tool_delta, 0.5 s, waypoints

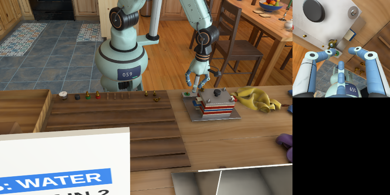R 260 562 786, 0 100 0, -97 0 -23, 39, tips 0 -24 145, 25 15 147, -25 14 147. Base. Camera 681, 3 63 77, 100 -5 0

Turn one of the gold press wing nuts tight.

R517477500500500499505t500491502i501500500m500500500 B500500501
